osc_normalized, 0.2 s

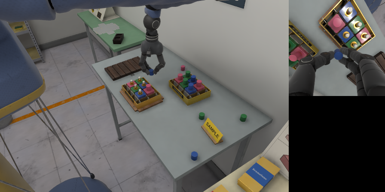R 695 -85 122, -2 6 -100, -48 87 6, 11, tips 0 -17 176, 15 18 178, -15 16 177. Base. Camera 38 -762 748, 50 58 -65, 71 -70 -8

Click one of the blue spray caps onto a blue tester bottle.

[-0.231, -0.013, -0.004, 0.000, 0.000, 0.000, 1.00, 0.000, 0.000, 0.000, 0.000, 0.000, 0.000, 0.000, 0.000, 0.000, 0.000, 0.000, 0.000]
